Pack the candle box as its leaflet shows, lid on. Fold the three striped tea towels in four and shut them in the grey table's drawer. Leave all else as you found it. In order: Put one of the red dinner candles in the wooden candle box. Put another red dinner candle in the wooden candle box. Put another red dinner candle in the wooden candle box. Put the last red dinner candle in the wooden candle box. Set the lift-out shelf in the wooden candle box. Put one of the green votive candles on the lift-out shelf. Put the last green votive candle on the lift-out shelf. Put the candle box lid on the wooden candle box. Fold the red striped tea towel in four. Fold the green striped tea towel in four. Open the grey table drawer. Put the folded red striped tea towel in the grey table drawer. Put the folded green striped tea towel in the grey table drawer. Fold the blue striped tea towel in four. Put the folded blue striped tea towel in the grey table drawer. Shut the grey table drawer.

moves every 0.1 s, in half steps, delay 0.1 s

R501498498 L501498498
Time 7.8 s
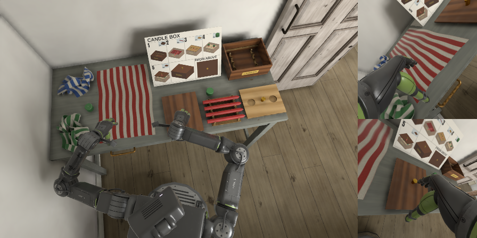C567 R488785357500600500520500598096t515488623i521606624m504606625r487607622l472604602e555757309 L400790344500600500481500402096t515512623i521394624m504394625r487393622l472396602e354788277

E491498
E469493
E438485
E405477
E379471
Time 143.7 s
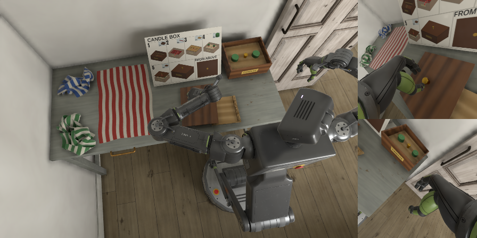C567 R651758414507598481463520591055t515512624i524582626m506582625r490540566l478539560e722726366 L513786393513599506589491454034t515478625i524428626m506429626r490459566l479461560e468741332

L498522497
L502522499
L503518498
L502510499
L502504499
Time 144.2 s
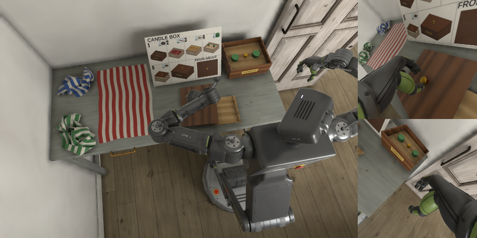C567 R651758414507598481463520591055t515512624i524582626m506582625r490540566l478539560e722726366 L513792393513599506589491454034t515478625i524428626m506429626r490459566l479461560e469743332

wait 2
Li500501500
L501502497
L502506499t500499500m500501500
L504514499
L504520499t500498500i500502500
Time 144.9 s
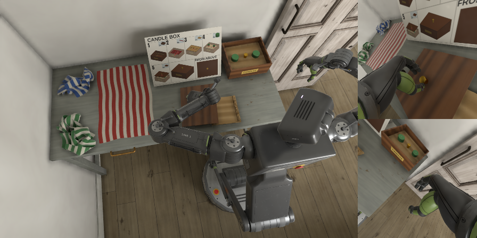C567 R651758414507598482463520591055t515512624i524582626m506582625r490540566l478539560e722726366 L513793393513599506589491454033t515478625i524429626m506429626r490459566l479461560e469744332

L504522499i500501500m500501500e504504507
L506522498500498500500
L504514499
L503508501
L502504499
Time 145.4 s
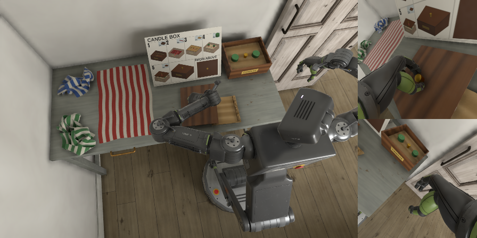C567 R651758414507598481463520591055t515512624i524582626m506582625r490540566l478539560e722726366 L514799393513599506589491455031t515476625i524430626m506430625r490459566l479461560e470746333

hold
hold
Lt500495500i500506500m500505500
hold
Lt500495500i500507500m500506500
Lt500494500i500507500m500506500
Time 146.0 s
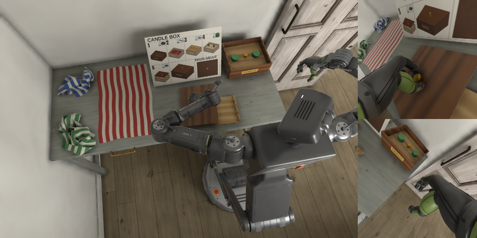C567 R651758414507598482463520591055t515512624i524582626m506582625r490540566l478539560e722726366 L515799393513599506589491455022t515472625i524436626m506435626r490459566l479461560e470746333

Li500507500m500506500
Lt499494500i500507500m500506500
Lt499499499i500507499m500506499
Li500502499m500506500
Lt500494499i499504499m500501500
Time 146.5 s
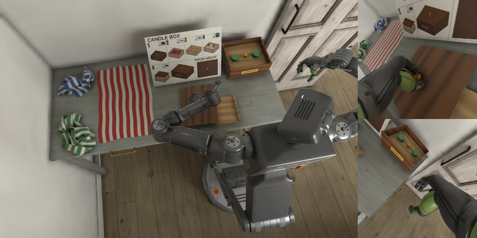C567 R651758414507598482463520591055t515512624i524582626m506582625r490540566l478539560e722726366 L515799393513599506589491455013t515471625i524444626m506443626r490459566l479461560e470746333

Lt501486497i499505498m500502498r500500499l500500499
Lt501480495i498508498m499505497r500500497l501500497
Lt502478493i498511496m499508496
Lr500500497l501499497
Lr500500497l501500497
Ll500500498
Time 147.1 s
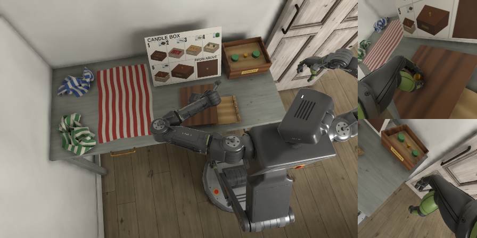C567 R651758414507598482463520591055t515512624i524582626m506582625r490540566l478539560e722726366 L515799393513599506589491455009t515468625i525445626m506444625r490459562l479460556e470746333

Lr500500497l500500498
hold
Lr500499497l500499498
hold
Lt502481494l500499498
Lt502483495i497509496m500506497r499499498
Lt501484495l500499499
L499498498501500502500t501485496i497508497m500505497
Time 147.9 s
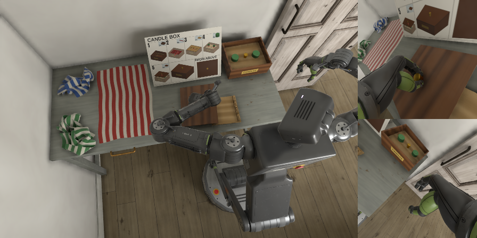C567 R651758414507598482463520591055t515512624i524582626m506582625r490540566l478539560e722726366 L515799393513599506589491455009t515468625i525445626m506444625r490458556l478459551e470746333

L500494500501500504500t501486496r500499499
L502490499499500506500
L502486499500500507500t502487497
L504482499499500510500m500506498
L506480498498500511500
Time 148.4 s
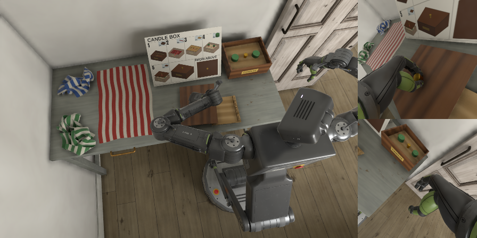C567 R651758414507598481463520591055t515512624i524582626m506582625r490540566l478539560e722726366 L515797393507600505589496455010t515468625i525444626m506443625r490457556l478459551e471746337

L505480497498500511500t502487496
L503478498499500513500
L503480498498500511500e508492523
L503486498498500508500e507484522
L502490499499500506500e506486516
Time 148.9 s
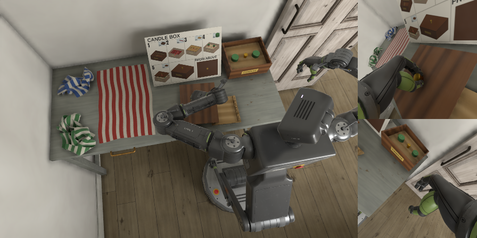C567 R651758414507598481463520591055t515512624i524582626m506582625r490540566l478539560e722726366 L515793393497600503589504455010t515468625i525444626m506443626r490457556l478459551e473744343

L502492499499500503500e504492509
Le501490504
hold
hold
hold
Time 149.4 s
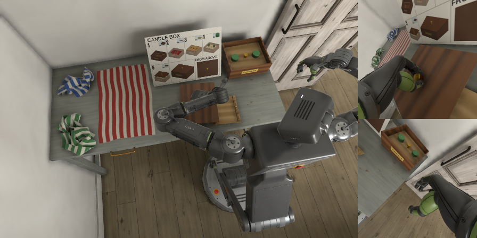C567 R651758414507598482463520591055t515512624i524582626m506582625r490540566l478539560e722726366 L515793393495600502589505455010t515468625i525444626m506443626r490457556l478459551e474743344

hold
hold
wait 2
L501496497500502500500
L503496498500504500500e502492503
L507496500501508502500e502486506
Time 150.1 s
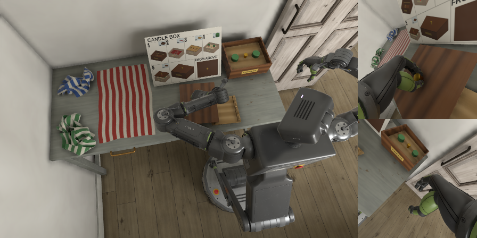C567 R651758414507598481463520591055t515512624i524582626m506582625r490540566l478539560e722726366 L516793393495600502589505455010t515468625i525444626m506443626r490457556l478459551e474742344

L511494502501512502500e502488506
L514496503500516500500e498492501
L515496504500518500500e502494503
L515496504500516500500
L517496503501516497500
